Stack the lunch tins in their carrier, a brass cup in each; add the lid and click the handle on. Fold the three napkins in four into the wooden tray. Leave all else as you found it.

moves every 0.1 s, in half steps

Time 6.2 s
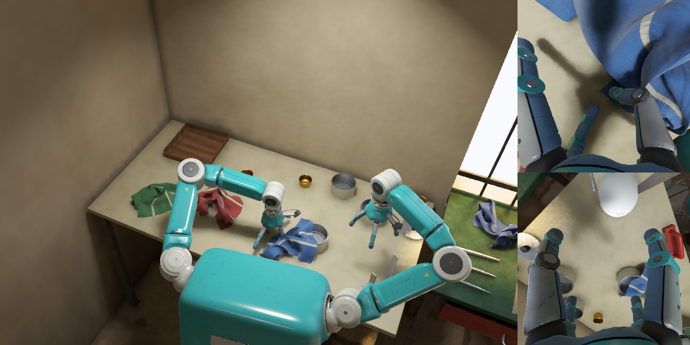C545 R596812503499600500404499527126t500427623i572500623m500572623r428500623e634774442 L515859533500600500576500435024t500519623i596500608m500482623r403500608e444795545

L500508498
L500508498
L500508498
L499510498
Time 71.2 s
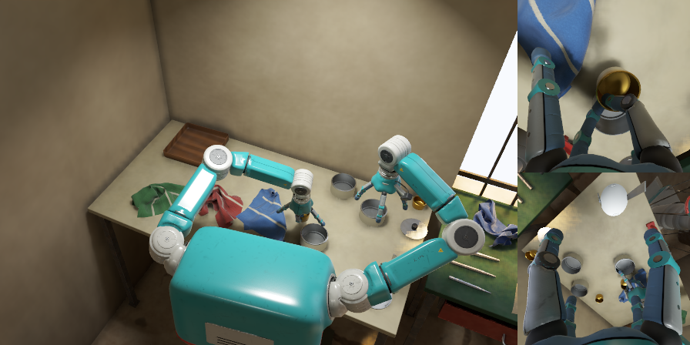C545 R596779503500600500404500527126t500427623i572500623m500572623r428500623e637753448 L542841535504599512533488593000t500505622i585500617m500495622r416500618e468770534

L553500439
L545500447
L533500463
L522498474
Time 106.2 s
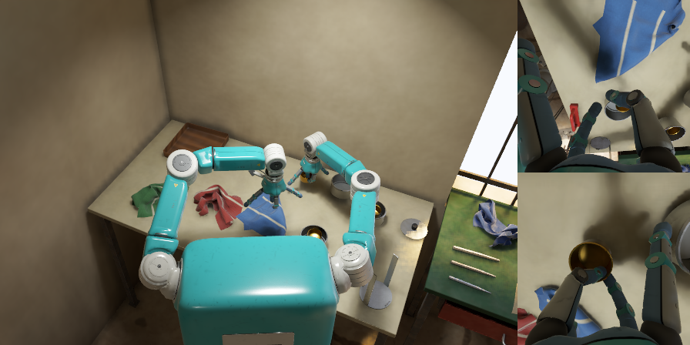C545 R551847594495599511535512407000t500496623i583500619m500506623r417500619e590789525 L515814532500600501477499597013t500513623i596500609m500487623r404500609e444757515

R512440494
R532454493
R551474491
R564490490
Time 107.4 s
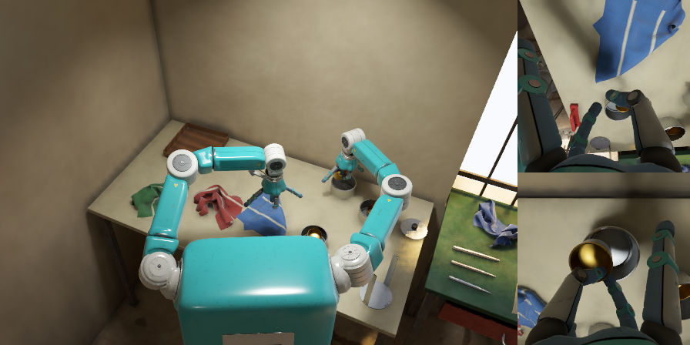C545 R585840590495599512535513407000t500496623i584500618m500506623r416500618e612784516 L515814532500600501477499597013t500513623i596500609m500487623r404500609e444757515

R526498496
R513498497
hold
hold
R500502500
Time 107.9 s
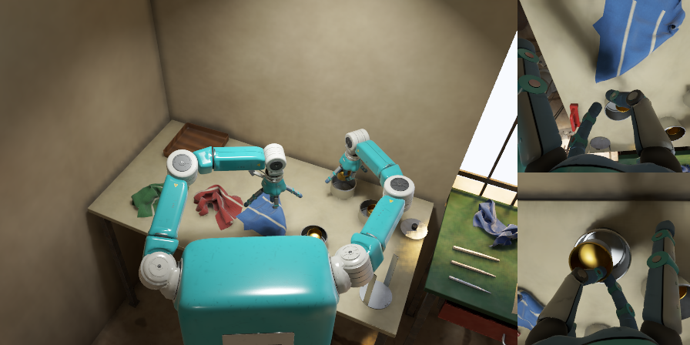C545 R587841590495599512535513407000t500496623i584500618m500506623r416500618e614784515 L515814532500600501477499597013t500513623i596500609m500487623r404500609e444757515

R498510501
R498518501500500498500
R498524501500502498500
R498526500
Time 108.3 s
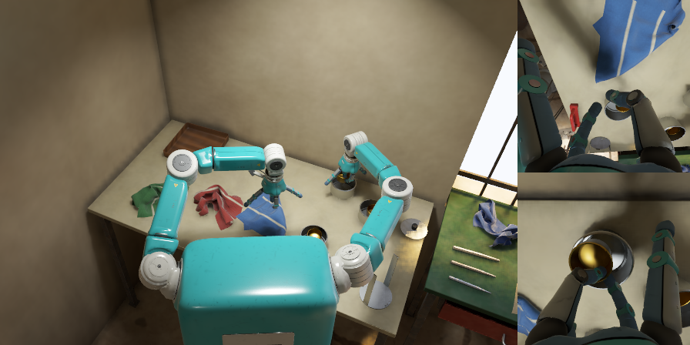C545 R587845591496599512535512407000t500496623i584500618m500506623r416500618e613786516 L515814532500600501477499597013t500513623i596500609m500487623r404500609e444757515

R499528498
R500528498
R500526500
R500518500
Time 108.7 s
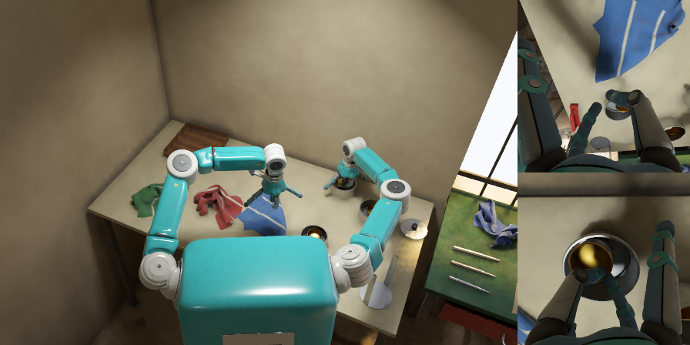C545 R587852591496599511535512407000t500496623i584500618m500506623r416500618e612789516 L515814532500600501477499597013t500513623i596500609m500487623r404500609e444757515

R500510498
hold
hold
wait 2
R500498498
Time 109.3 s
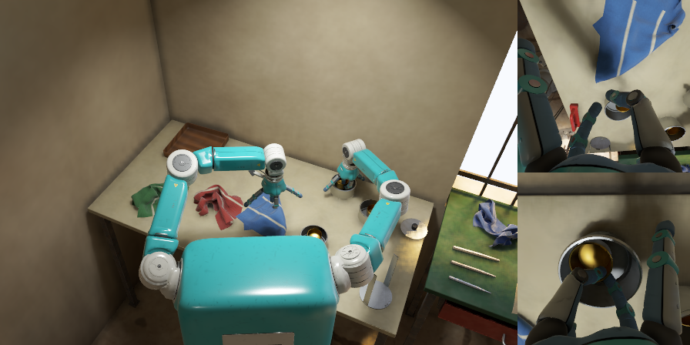C545 R587853591496599512535512407000t500496623i584500618m500506623r416500618e612790516 L515814532500600501477499597013t500513623i596500609m500487623r404500609e444757515

R500502498
R499504498
R499504498
R499504498
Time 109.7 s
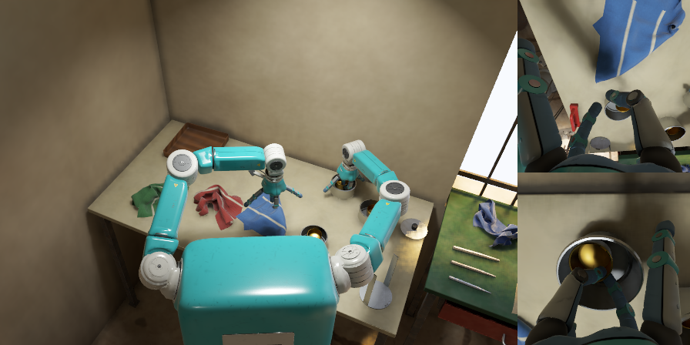C545 R587855591496599512535512407000t500496623i584500618m500506623r416500618e612791516 L515814532500600501477499597013t500513623i596500609m500487623r404500609e444757515

R500506498
R500506498
R500504498
R500496498
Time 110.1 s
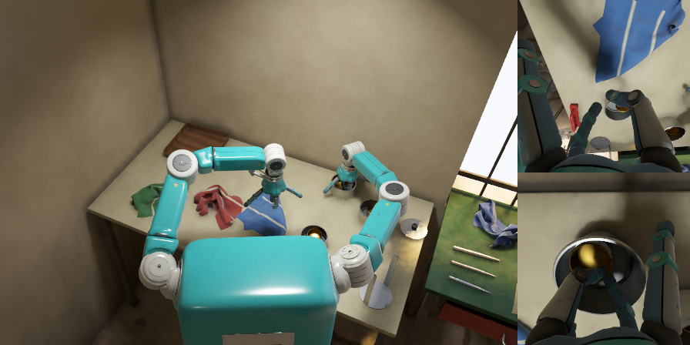C545 R587856591496599512535512407000t500496622i584500618m500506623r416500618e612792516 L515814532500600501477499597013t500513623i596500609m500487623r404500609e444757515

hold
hold
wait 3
Rt500515491m500479486
Rt500507496m500490494
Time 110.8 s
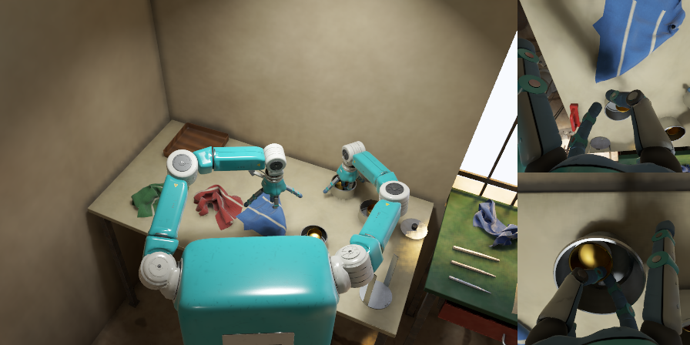C545 R587856591496599512535512407000t500496623i584500618m500506623r416500618e612792516 L515814532500600501477499597013t500513623i596500609m500487623r404500609e444757515

Rt500499500m500501500
R500498500t500498500m500502500
Rt500497500m500502500
Rt500496499m500503499
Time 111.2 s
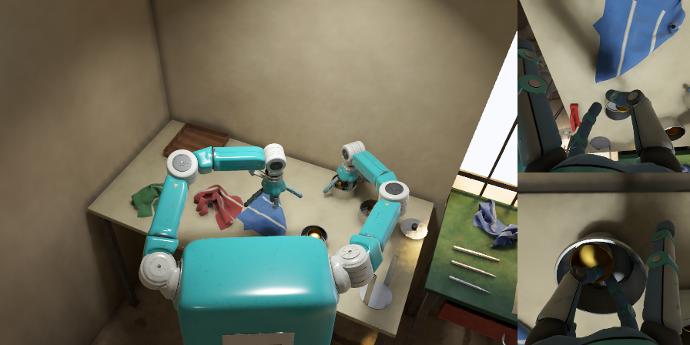C545 R587856591496599511535512407002t500493623i584500618m500509623r416500618e612792516 L515814532500600501477499597013t500513623i596500609m500487623r404500609e444757515

Rt500494500i504500497m500505499r496500497
Ri508500494m500506499r492500494
Ri506500495m500505500r494500495
Ri505500496r495500496
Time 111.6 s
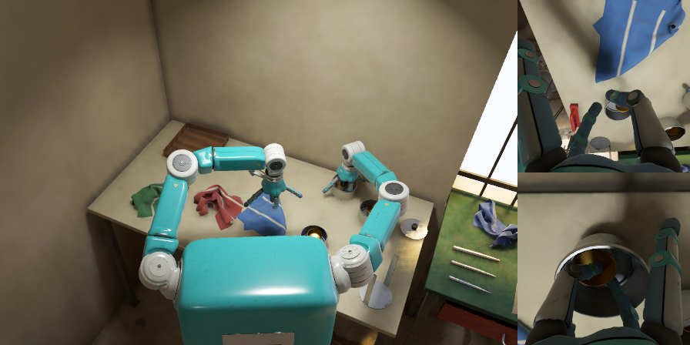C545 R587856591496599511535512407013t500488623i588500615m500514622r412500615e611792516 L515814532500600501477499597013t500513623i596500609m500487623r404500609e445757515

Rt500499500i508500493m500503501r492500493
Ri509500493r491500493
hold
R500496500500498500500m500501501
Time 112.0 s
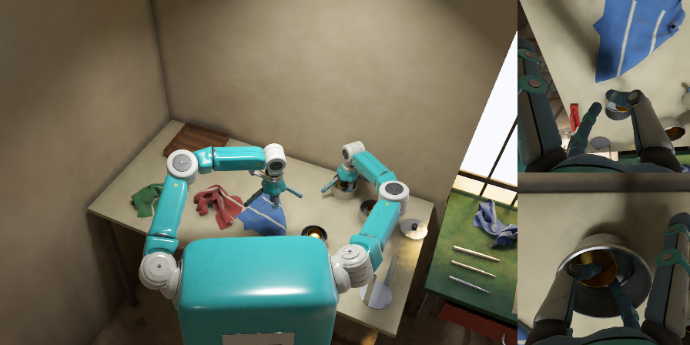C545 R587856591496599511535512407015t500487623i595500610m500515623r405500610e611792516 L515814532500600501477499597013t500513623i596500609m500487623r404500609e445757515

Ri502500498m500500501r498500498
R498496501
Rm500499500
Rm500498499
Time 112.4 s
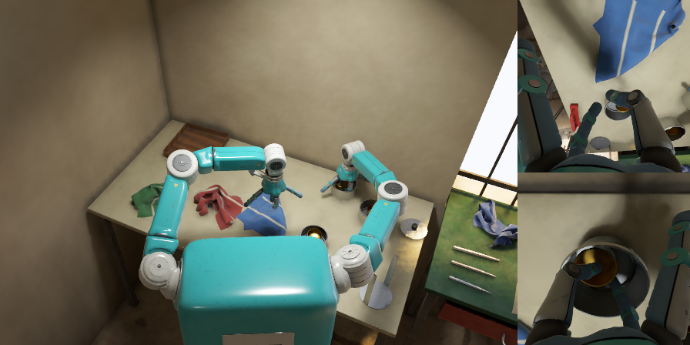C545 R587856591496599511535512407016t500487623i596500609m500516624r404500609e611792517 L515814532500600501477499597013t500513623i596500609m500487623r404500609e444757515

Rm500497499
R500498500
Rm500497499
hold
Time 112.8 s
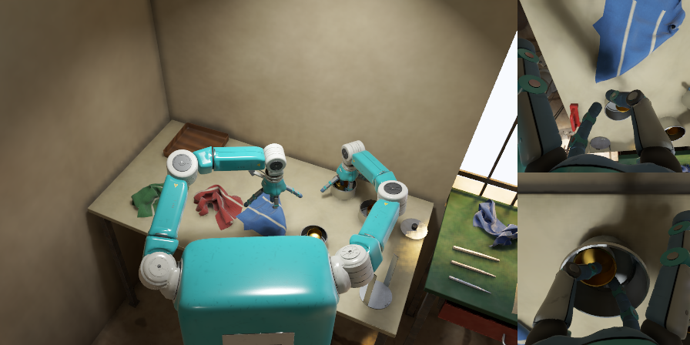C545 R587856591496599511535512407014t500487623i596500609m500515624r404500609e611792517 L515814532500600501477499597013t500513623i596500609m500487623r404500609e444757515

hold
R500488498501500502500
R500478498m500498499
R500464498
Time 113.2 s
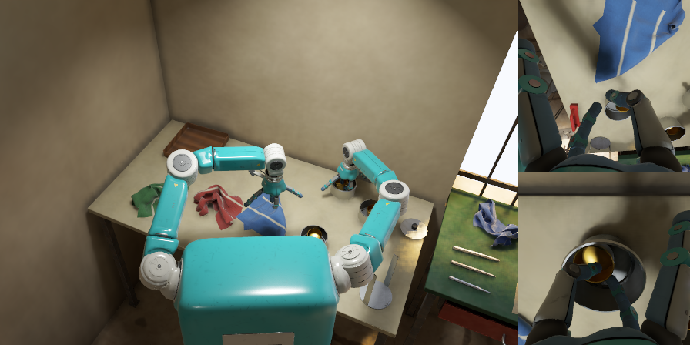C545 R587853591495599512535513407013t500487623i596500609m500513623r404500609e611791516 L515814532500600501477499597013t500513623i596500609m500487623r404500609e445757515

R499456498m500499500
R498452500498504500500m500500501
R500452500496506499500
R500452502491512496500
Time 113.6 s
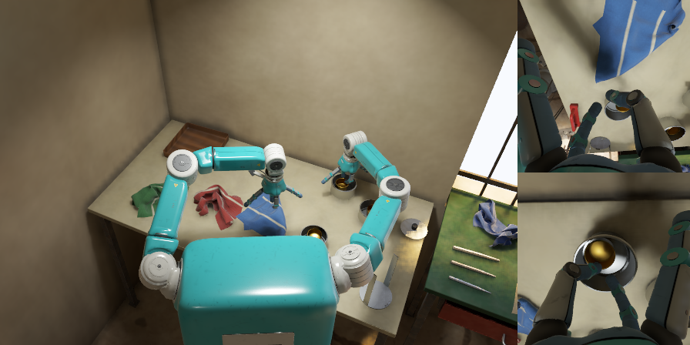C545 R587844591496599510532510406013t500487623i596500609m500513624r404500609e611786516 L515814532500600501477499597013t500513623i596500609m500487623r404500609e445757515

R500454502485520494500
R498464501484518496500m500500499
R498478500490510498500
R500488498497504497500
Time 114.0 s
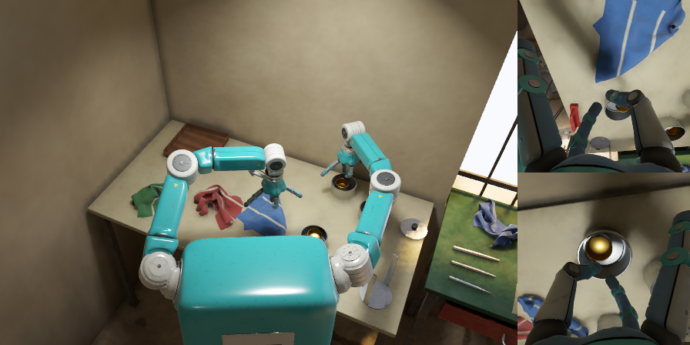C545 R587838592499600501522501403012t500487623i596500609m500513623r404500609e604783520 L515814532500600501477499597013t500513623i596500609m500487623r404500609e445757515

hold
R500496498500500500500
hold
Rm500501501
Rt500491504i497500503m500509504r503500503
Rt500472506i490500508m500528506r510500508
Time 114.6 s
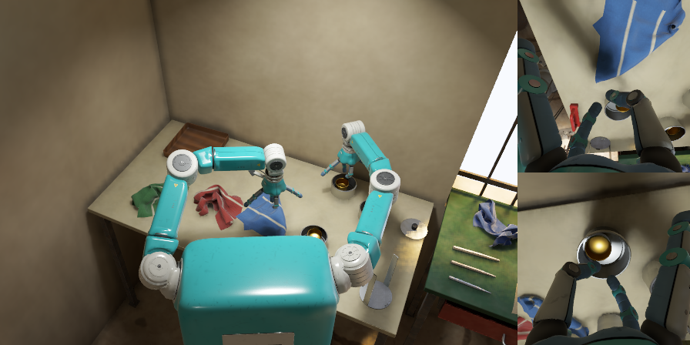C545 R587837592499600500522500402022t500482625i595500610m500518625r405500610e603783520 L515814532500600501477499597013t500513623i596500609m500487623r404500609e444757515

Rt500455504i482500512m500546503r518500512
Rt500454498i480500512m500550497r520500512
Rt500466494i485500508m500536494r515500508
hold
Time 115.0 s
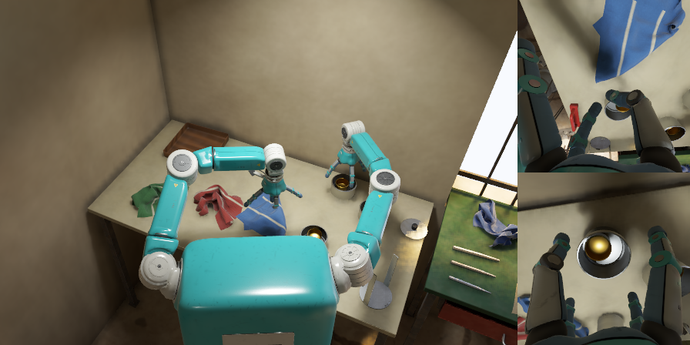C545 R587837592499600500522500402123t500432625i575500622m500568625r425500622e603783520 L515814532500600501477499597013t500513623i596500609m500487623r404500609e444757515

hold
hold
R500504498t500504499i495500500m500497499r505500500
R498510500t500505500i494500500m500496500r506500500
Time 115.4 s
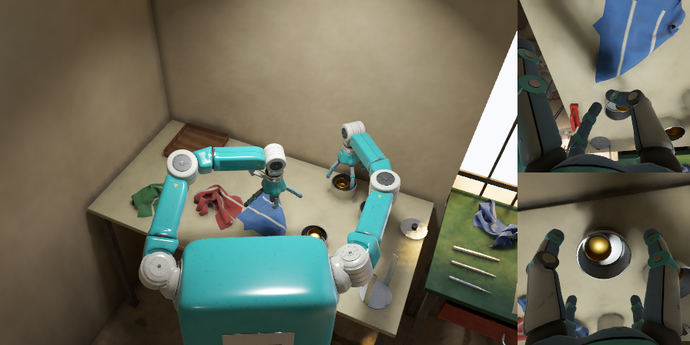C545 R587838592499600500522500402126t500430623i570500624m500570623r430500624e603783520 L515814532500600501477499597013t500513623i596500609m500487623r404500609e444757515

R498518500t500505500m500496500
R498524500t500502501i498500501m500497501r502500501
R498528500t500508502i488500503m500487503r512500503
R500526500t500501501i495500501m500496501r505500501
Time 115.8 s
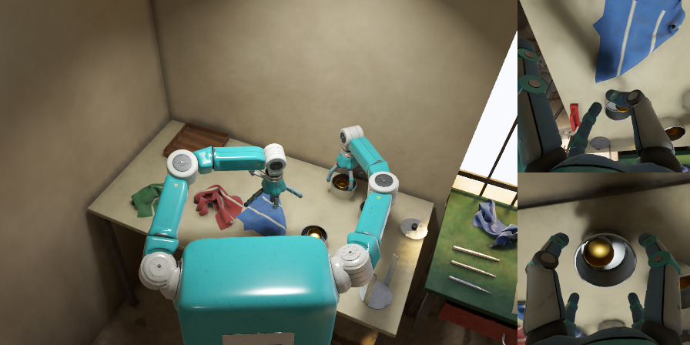C545 R586844592499600500522500402112t500436625i562500625m500562625r437500625e603786521 L515814532500600501477499597013t500513623i596500609m500487623r404500609e444757515

R500526500t500507501i487500502m500488502r513500502
R500528498t500496499i506500498m500506498r494500498
R500528498
R500524498t500495498
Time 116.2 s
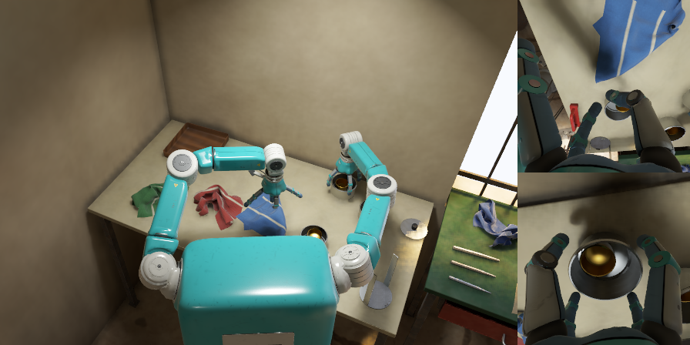C545 R586851592499600500522500402116t500434624i564500624m500564624r436500624e602789521 L515814532500600501477499597013t500513623i596500609m500487623r404500609e444757515

R499518498
R499510498
hold
R500498500
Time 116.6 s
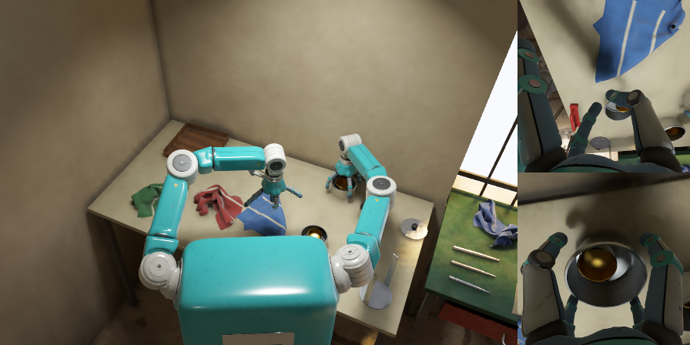C545 R586853592499600500522500402119t500433623i566500623m500566623r434500623e602791521 L515814532500600501477499597013t500513623i596500609m500487623r404500609e444757515

hold
hold
R500496498t500505501i497500500m500497500r503500500
Rt500506501i496500500m500496500r504500500
Rt500505500i496500500m500496500r504500500
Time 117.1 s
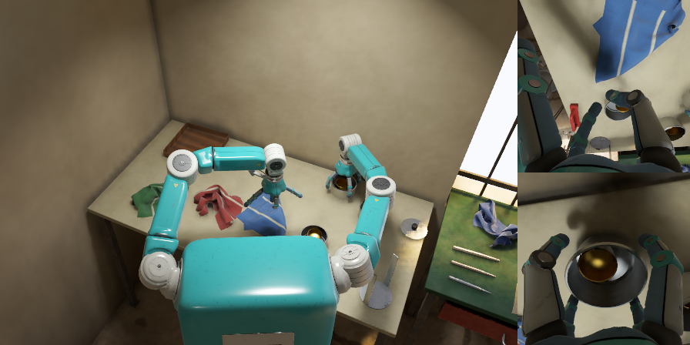C545 R586853592499600500522500402113t500437624i564500624m500564624r436500624e602791521 L515814532500600501477499597013t500513623i596500609m500487623r404500609e444757515

Ri496500500m500496500r504500500
Rt500501500i496500500m500496500r504500500
Rt500501500i496500500m500496500r504500500
Rt500502500i496500500m500496500r504500500
Rt500503500i496500500m500496500r504500500
Rt500503500i496500500m500501500r504500500
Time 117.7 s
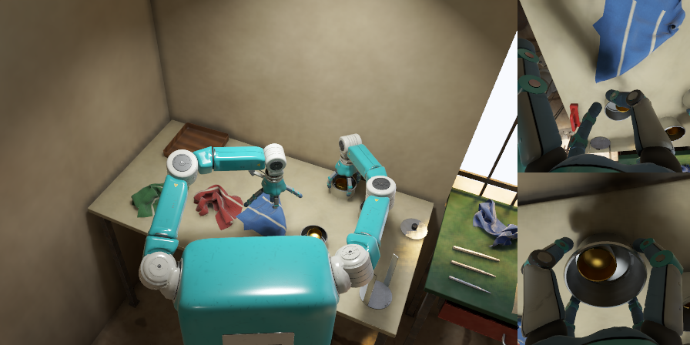C545 R586853592499600500522500402102t500442623i557500623m500557623r443500623e602791521 L515814532500600501477499597013t500513623i596500609m500487623r404500609e444757515

Rt500503500i496500500r504500500
Rt500503500i496500500m500502500r504500500
Rt500503500i496500500r504500500
Rt500503500i501500500r499500500
Rt500503500
Rt500503500
hold
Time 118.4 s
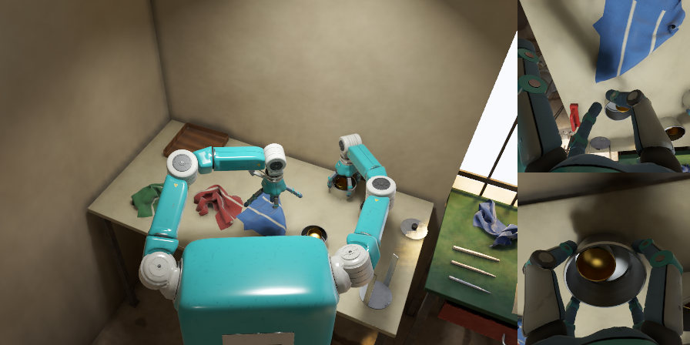C545 R586853592499600500522500402098t500447623i556500623m500559623r444500623e602791521 L515814532500600501477499597013t500513623i596500609m500487623r404500609e444757515

Rt500502500
Rt500502500
Rt500499500
Rt500506500i487500500m500486501r513500500
Rt500516499i472500498m500472499r528500498
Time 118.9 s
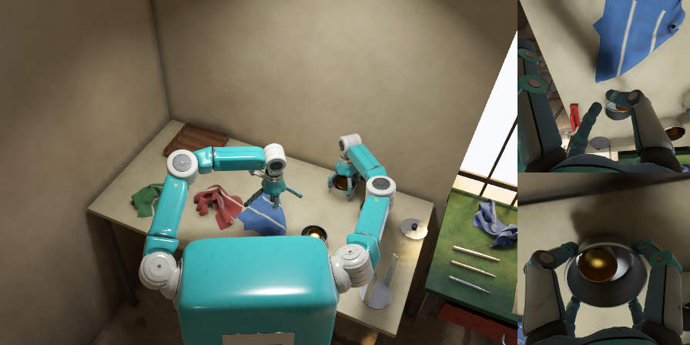C545 R586853592499600500522500402094t500449623i554500623m500557624r446500623e602791521 L515814532500600501477499597013t500513623i596500609m500487623r404500609e444757515

Rt500524496i462500493m500461495r538500493
Rm500463495
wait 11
R501482496498504500500
R499466494498506500500
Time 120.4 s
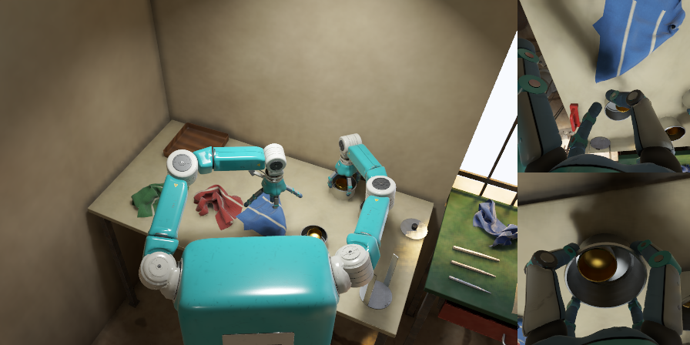C545 R586852592500600500521500402092t500451623i553500623m500556624r447500623e602791521 L515814532500600501477499597013t500513623i596500609m500487623r404500609e445757515

R498448491500508498500
R498438489500510498500
R500430482500512500500
R498432473500514500500
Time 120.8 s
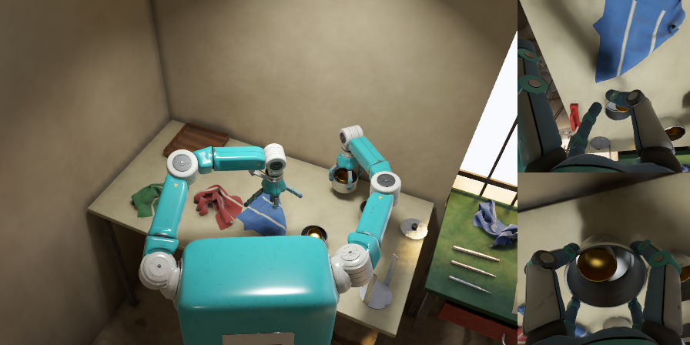C545 R586840590500600500514500401092t500451623i553500623m500556624r447500623e605784520 L515814532500600501477499597013t500513623i596500609m500487623r404500609e444757515

R498442463500520500500
R495454458500528500500
R496464454500530500500
R496468448500530500500
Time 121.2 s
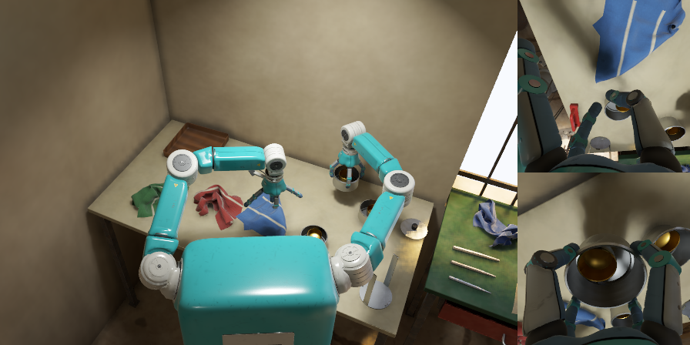C545 R585830581500600500495500400092t500451623i553500623m500556624r447500623e614778514 L515814532500600501477499597013t500513623i596500609m500487623r404500609e445757515

R497470444500530500500
R497470444500530500500
R497472444500530500500
R496472446500530500500
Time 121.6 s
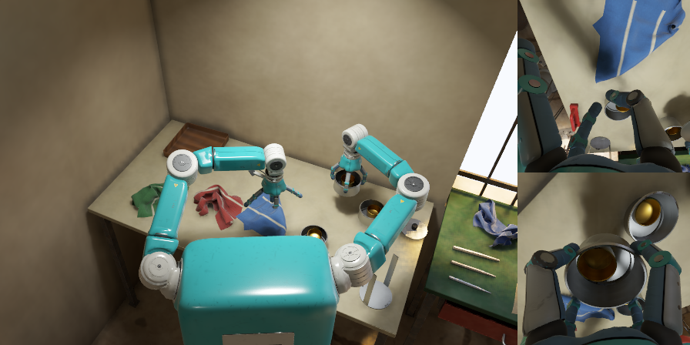C545 R584825569500600500473500404092t500451623i553500623m500556624r447500623e622774507 L515814532500600501477499597013t500513623i596500609m500487623r404500609e445757515

R495470443500532500500
R495470443500532500500
R497472444500530500500
R496472446500528500500
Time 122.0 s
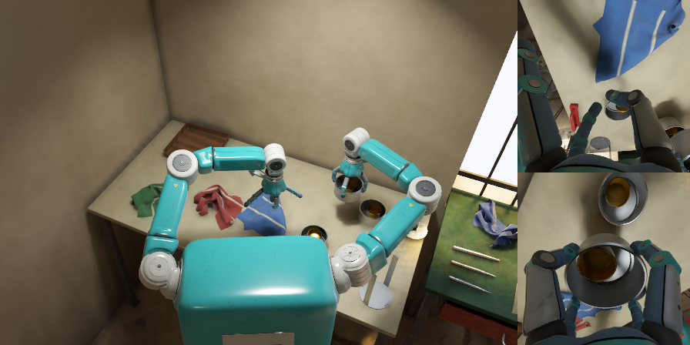C545 R583819557500600500451500413092t500451623i553500623m500556624r447500623e628771500 L515814532500600501477499597013t500513623i596500609m500487623r404500609e445757515

R496472446500530500500
R494470445500530500500
R497470444500530500500
R497472444500530500500
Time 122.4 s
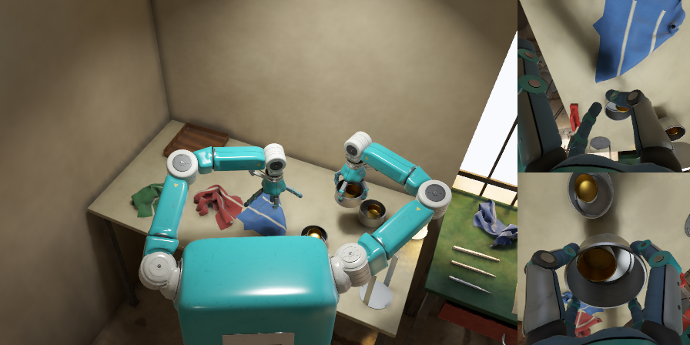C545 R582813546500600500433500426092t500451623i553500623m500556624r447500623e632767493 L515814532500600501477499597013t500513623i596500609m500487623r404500609e445757515

R497472444500530500500e516480467
R494470445500530500500e514476466
R495470443500530500500
R497472444500530500500
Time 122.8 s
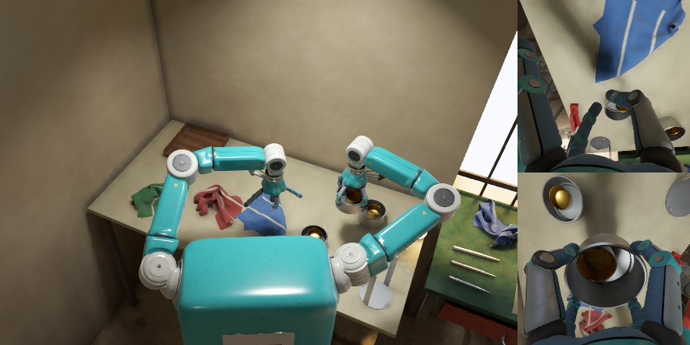C545 R581808534501600500418500443092t500451623i553500623m500556624r447500623e635763486 L515814532500600501477499597013t500513623i596500609m500487623r404500609e445757515

R497472444500530500500
R496472446500530500500
R495474450500528500500
R496476456500524500500
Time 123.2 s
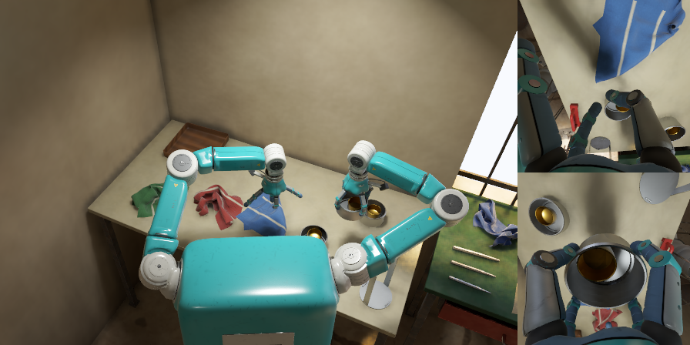C545 R580803522501600500407501463092t500451623i553500623m500556624r447500623e638760479 L515814532500600501477499597013t500513623i596500609m500487623r404500609e445757515

R498482467500516500500
R499488479500510502500
R500492490500506502500
R499494496498502500500
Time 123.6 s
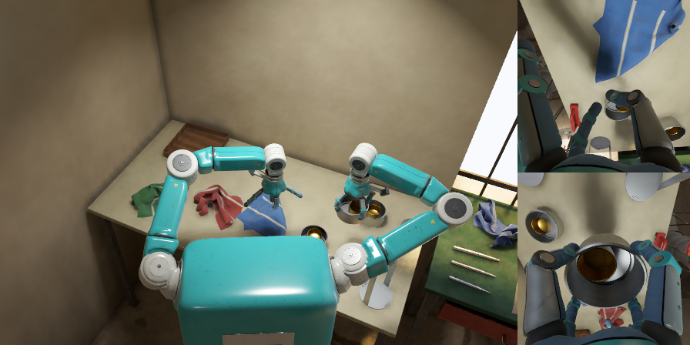C545 R580800517500600500404500472092t500451623i553500623m500556624r447500623e639759476 L515814532500600501477499597013t500513623i596500609m500487623r404500609e445757515

hold
hold
B500500499
B500500492
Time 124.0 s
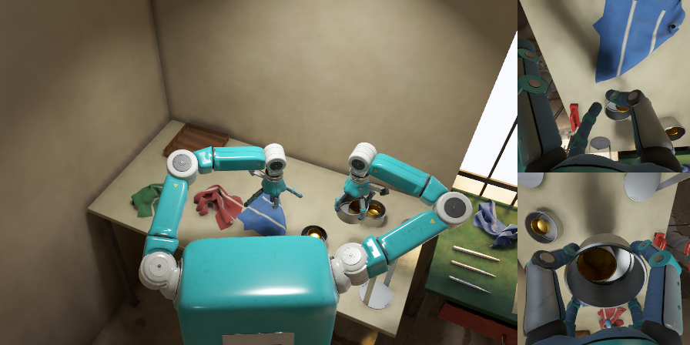C545 R580800517500600499404500472092t500451623i553500623m500556624r447500623e638759477 L515814532500600501477499597013t500513623i596500609m500487623r404500609e445757515

B500500477
R503498497 B500500460
L503496495 B500498447
L502498499 B500497439
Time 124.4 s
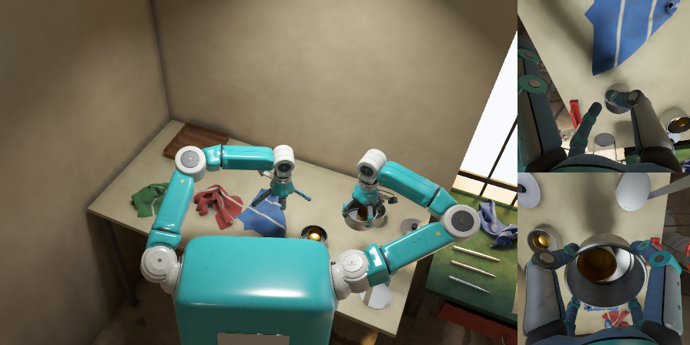C545 R587800508500600499402500482092t500451623i553500623m500556624r447500623e641759462 L524814530500600501487499599013t500513623i596500609m500487623r404500609e452757520

R500498500 B500495432
R500496498 B501493432
B501490438
B500488449
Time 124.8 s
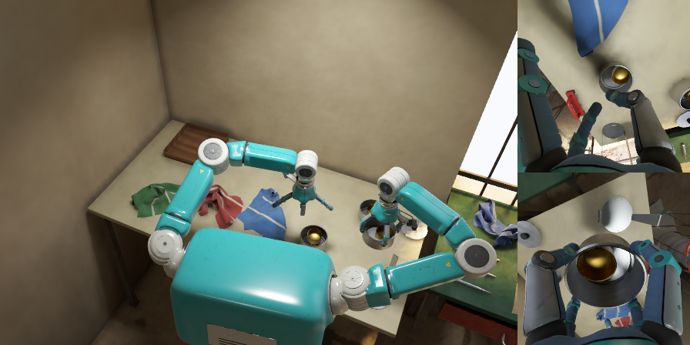C545 R599800490500600499400500502092t500451623i553500623m500556624r447500623e642759434 L541814524500600501508499600013t500513623i596500609m500487623r404500609e469757529

B499486461
B498485474
B498483488
R498496501 L496496499
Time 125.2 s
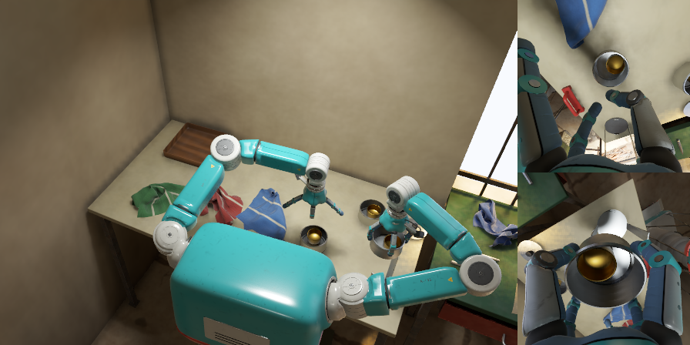C545 R603800483500600499401500511092t500451623i553500623m500556624r447500623e641759423 L548815522500600501516499599013t500513623i596500609m500487623r404500609e477757533

R499496498 L499496498
hold
hold
hold
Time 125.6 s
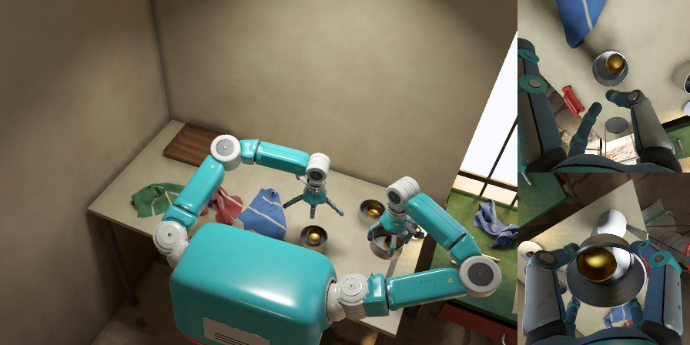C545 R603800483500600499401500511092t500451623i553500623m500556624r447500623e641759423 L548814522500600501516499599013t500513623i596500609m500487623r404500609e477757532

R497498493 B500500500
R499502485500498500500
R500508482
R496508472502496500500
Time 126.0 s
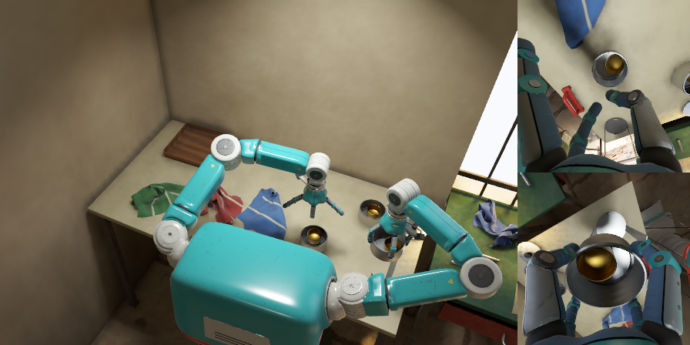C545 R603802481500600499400500510092t500451623i553500623m500556624r447500623e641759421 L548815522500600501516499599013t500513623i596500609m500487623r404500609e477757533

R495508468502496500500
R499512471500496500500
R498514475t500522497i464499493r536499493
R497514477500498500500i464499493r536499493
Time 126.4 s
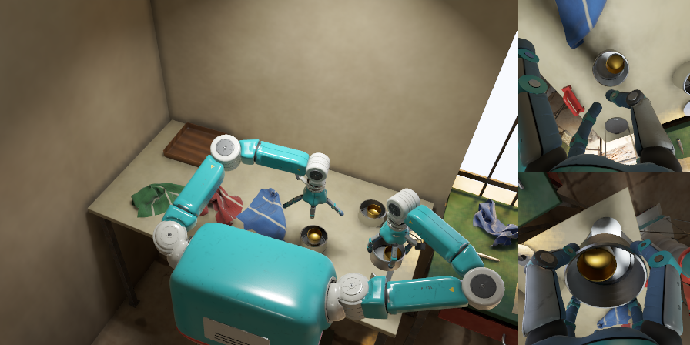C545 R602805475500600500400500507092t500451623i553500623m500556624r447500623e641760414 L548814522500600501516499599013t500513623i596500609m500487623r404500609e477757532

R498512483i464499493r536499493
R498508489i464499493m500464495r536499493
Ri464499493r536499493
Ri464499493r536499493
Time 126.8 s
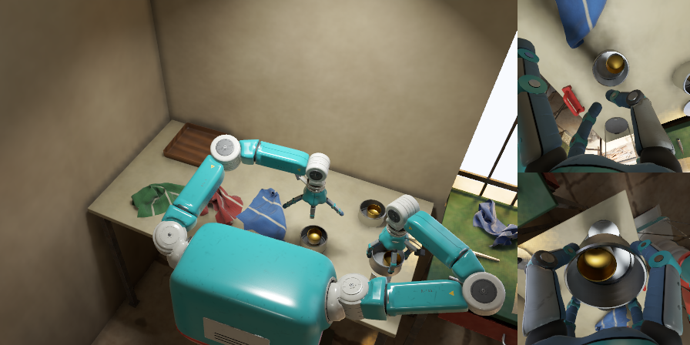C545 R602807472500600500400500507092t500451623i553500623m500556624r447500623e640760411 L548814522500600501516499599013t500513623i596500609m500487623r404500609e477757532

R500496498i464499493r536499493
Ri464499493r536499493
Ri464499493r536499493
R500500500502500500500i464499493r536499493
